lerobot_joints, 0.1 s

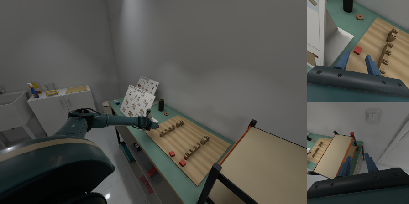R joints 65 79 -16 127 -92 91 31, 406 -326 449, 75 14 -65, 21 -98 2, 40. L joints 58 67 -83 85 -149 29 64, 592 463 62, 76 12 -64, 16 -99 0, 48. Torso joints 475. Base. Head 40 26. Camera 100 59 574, 69 58 -44, 64 -77 0
{"right_j1.pos": 65.4, "right_j2.pos": 79.5, "right_j3.pos": -16.5, "right_j4.pos": 127.4, "right_j5.pos": -91.6, "right_j6.pos": 90.9, "right_j7.pos": 31.5, "right_grip.pos": 36, "left_j1.pos": 58.4, "left_j2.pos": 67.1, "left_j3.pos": -83.4, "left_j4.pos": 84.5, "left_j5.pos": -148.9, "left_j6.pos": 28.9, "left_j7.pos": 63.6, "left_grip.pos": 44, "t1.pos": 475.1, "forward.pos": 0.0, "left.pos": 0.0, "turn_left.pos": 0.0, "pan.pos": 40.1, "tilt.pos": 26.1}

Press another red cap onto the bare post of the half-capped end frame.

{"right_j1.pos": 65.5, "right_j2.pos": 79.3, "right_j3.pos": -16.6, "right_j4.pos": 127.3, "right_j5.pos": -91.8, "right_j6.pos": 90.9, "right_j7.pos": 31.5, "right_grip.pos": 36, "left_j1.pos": 58.4, "left_j2.pos": 64.3, "left_j3.pos": -83.8, "left_j4.pos": 80.1, "left_j5.pos": -148.0, "left_j6.pos": 27.1, "left_j7.pos": 62.1, "left_grip.pos": 44, "t1.pos": 475.1, "forward.pos": 0.0, "left.pos": -0.1, "turn_left.pos": 0.0, "pan.pos": 40.2, "tilt.pos": 26.1}
